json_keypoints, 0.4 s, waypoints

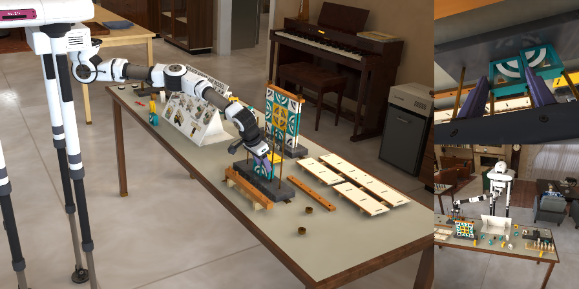R 721 -565 93, 43 0 -90, 0 100 0, 53. Base. Camera -172 -1788 883, 45 79 -43, 87 -49 2
{"arm": {"points": [669.6, -565.8, 201.0, 721.4, -602.0, 92.6, 721.1, -528.7, 92.8]}, "base": [0.0, 0.0, 0.000]}

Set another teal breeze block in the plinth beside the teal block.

{"arm": {"points": [669.5, -565.8, 201.6, 721.4, -610.0, 93.3, 721.1, -520.7, 93.5]}}
